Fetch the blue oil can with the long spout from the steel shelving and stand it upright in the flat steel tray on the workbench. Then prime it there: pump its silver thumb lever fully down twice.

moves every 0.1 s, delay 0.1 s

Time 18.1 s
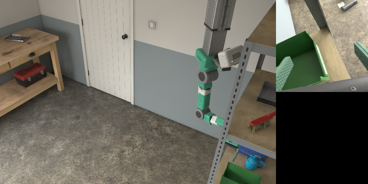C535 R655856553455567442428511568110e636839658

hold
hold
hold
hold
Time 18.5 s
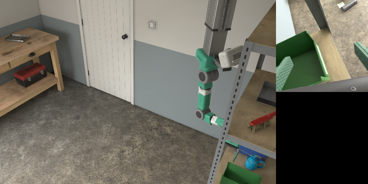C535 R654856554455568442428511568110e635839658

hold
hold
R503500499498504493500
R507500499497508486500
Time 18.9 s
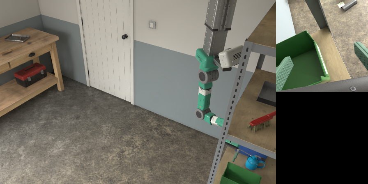C535 R655856554455568442428512569110e635839658

R510499498496512480500
R513499498496515475500
R515500499496516473500
R516501500498517474500
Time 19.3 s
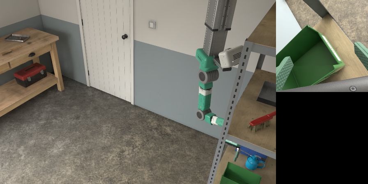C535 R659856553468577445451536579110e636839656

R517501501500518474500
R517500501501518475500
R517500502502519475500
R518500503504519476500
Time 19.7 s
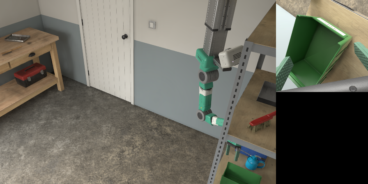C535 R668856554487587452496548588110e637838652

R519499503505520477500
R519499504506521477500
R519500506508521477500
R518499506509521479500
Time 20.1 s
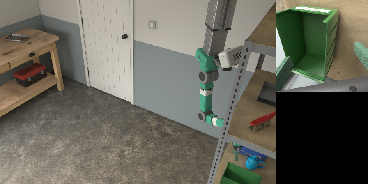C535 R676856556504592461539534586110e638838649

R518498505510521480500
R519499505512522481500
R518499506513523482500
R518498506514523483500
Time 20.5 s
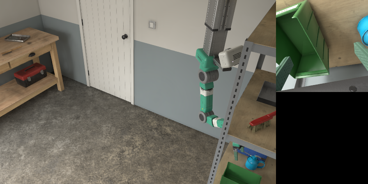C535 R683855558518594471568509573110e639837646

R517498507515522484500
R516497506515522485500
R515498506517523487500
R515499506518522488500
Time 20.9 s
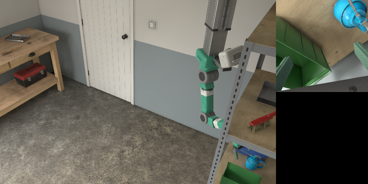C535 R691854561533593486588475539110e641836642

R516498505518523489500
R514499506519523490500
R514499506520522491500
R513499504521522493500
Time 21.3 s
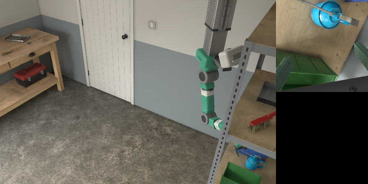C535 R697854563543590497590457504110e642836639

R513500504522522494500
R512501504522522495500
R511501504523521497500
R511502503523521498500
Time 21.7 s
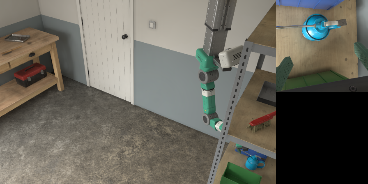C535 R703854565552584512579458455110e645834635

R511502503523521499500
R509503503523520500500
R509504502523519502500
R509504501523518503500
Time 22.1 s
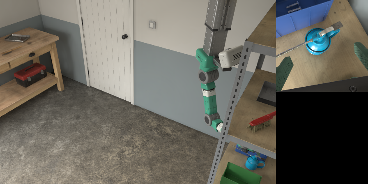C535 R707855566557579524559480422110e648832631

R507504501519514502500
R505503500514510502500
R502502500507506501500
hold
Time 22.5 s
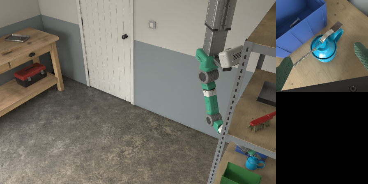C535 R709857566559574531546500411110e650831629

R500500501500500500500
hold
R501501500500499500494
R501506499500495500500
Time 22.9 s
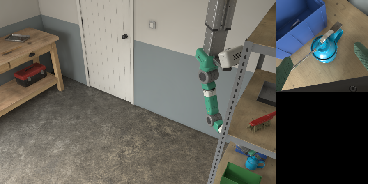C535 R709857566559574531546500411104e650831629

R501512496500489500500
R503517494500485500500
R503521494500483500500
R505526496499482500500
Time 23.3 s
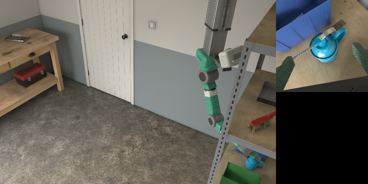C535 R711864564552574543563500423104e653827621

R507530499499484500500
R509530505500491501500
R509525508
R505515507
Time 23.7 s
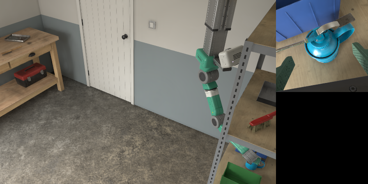C535 R714875565545574551574501433104e655823616

R501505502499500500500
hold
hold
R504509504
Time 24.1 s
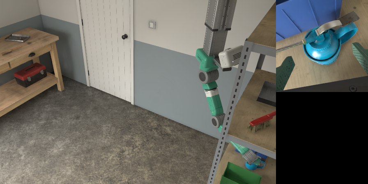C535 R714877566545574550575500433104e656823616

R508519508
R510526512
R510527512
R509523510
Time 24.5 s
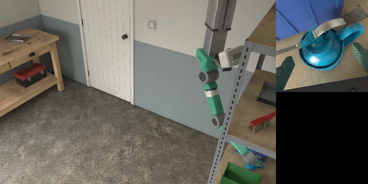C535 R718886570545574550575500433104e656823617

R507518508
R505514506
R504512505
R503507503
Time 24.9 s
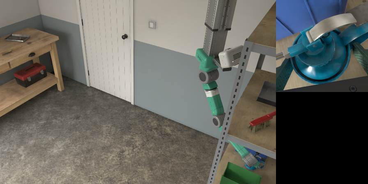C535 R721894574545574550575500433104e658823618

hold
hold
R500500500500500500460
R500500500500500500460
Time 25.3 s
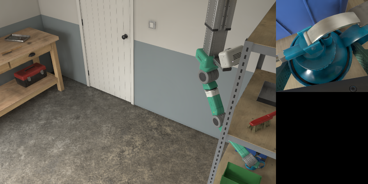C535 R721895574545574550574500433101e658823618

R500500500500500500460
R500500500500500500460
R500500500500500500490
R500500500500500500490
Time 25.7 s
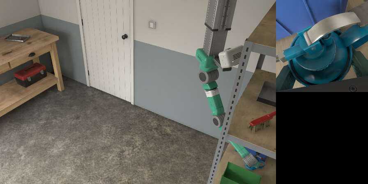C535 R721895574545574550574500433079e658823618

R500500500500500500490
hold
hold
hold
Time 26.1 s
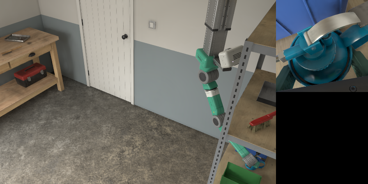C535 R721895574545574550574500433079e658823618

hold
R500488500
R500475500
R499465501500501500500
R497459503500502500500
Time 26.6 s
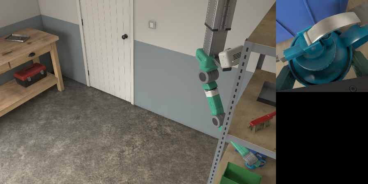C535 R721890574544575550574500433079e657825620

R494456507501504499500
R492455509501506499500
R490454511501507500500
R490457511501507500500
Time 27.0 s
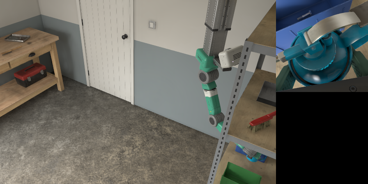C535 R718869577548575545569500428079e652831630

R492465509501505499500
R495474506501503499500
R498486503
hold
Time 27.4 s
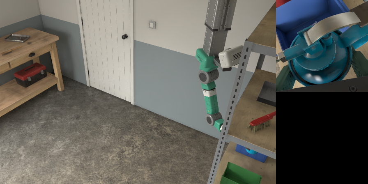C535 R715856580551575542564500423079e650832633

hold
hold
R500499499500501500500
B499499498
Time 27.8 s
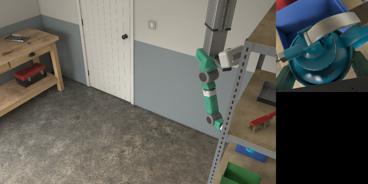C535 R715855581551574543564500423079e650832633

B497497496
R500499500 B495494493
B493492489
B491491486
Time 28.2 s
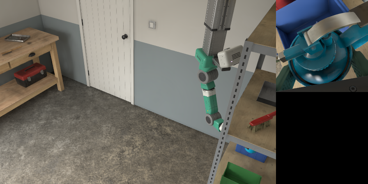C535 R712855581552574541562500421079e647832634

B489488483
B487485480
B485483477
B483480474
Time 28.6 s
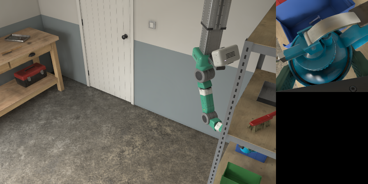C535 R700855580555574538557500418079e639832637

B481477471
B480474468
B479471466
B477468464
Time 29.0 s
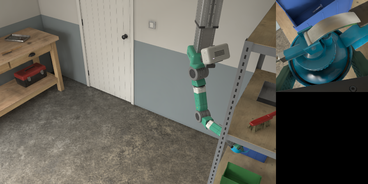C535 R681855581558574533550500413079e624832644

B476464461
B476461459
B475458457
B475453455
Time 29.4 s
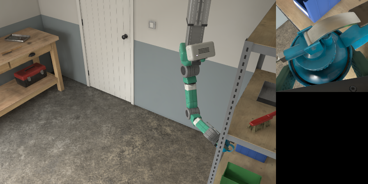C535 R657855584561574527540500408079e609832651

B476450453
B475446451
B476442449
B478440449
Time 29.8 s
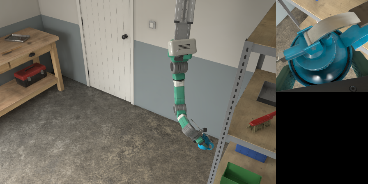C535 R622855590564574518527500404079e583832663

B479436446
B482433446
B484431446
B486429444
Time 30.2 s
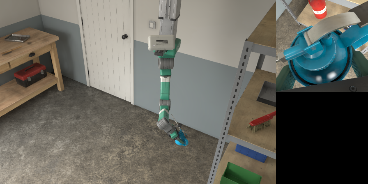C535 R579855600566574507511500401079e553832679

B489427443
B493426443
B496426444
B499426444
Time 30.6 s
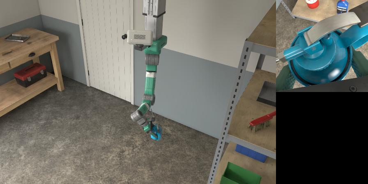C535 R532855616567574496493500400079e520832697

R500500501 B502426444
B505425443
B509428444
B512429444
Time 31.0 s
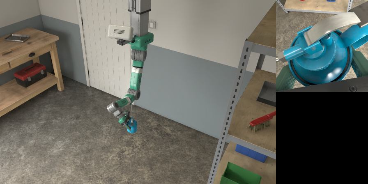C535 R479855637565574483474500403079e479832722

B514432446
B516434446
B518438448
B521440449
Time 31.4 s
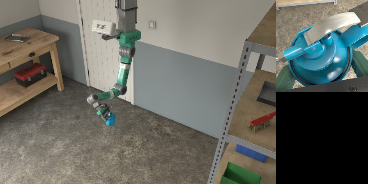C535 R435855658561574472459500409079e449832741

B522443450
B522447452
B523452455
B524455456
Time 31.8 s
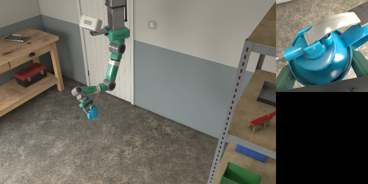C535 R401855677557574465447500415079e430832754

B524458458
B523462460
B522466463
B522470465
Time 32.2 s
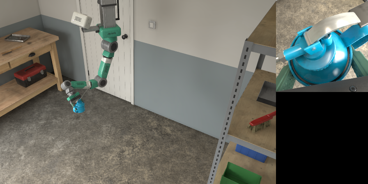C535 R367855698551574457435500424079e404832772

B520473468
B519475470
B518479474
B515482477
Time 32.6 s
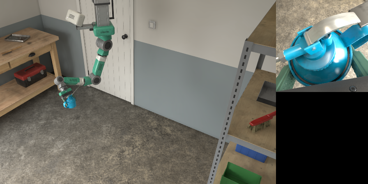C535 R348855711547574453429500430079e393832780

B513485479
B512488482
B510490485
B508492488
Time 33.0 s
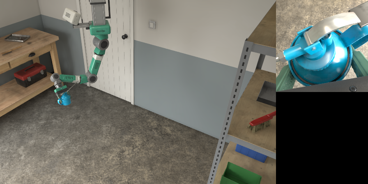C535 R333855721544574449424500435079e383832788

B506494491
B503496495
hold
hold
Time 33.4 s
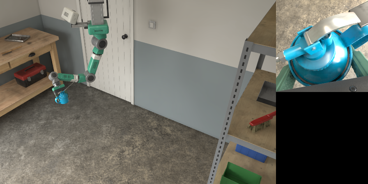C535 R329855725542574448423500437079e381832790

hold
hold
hold
hold
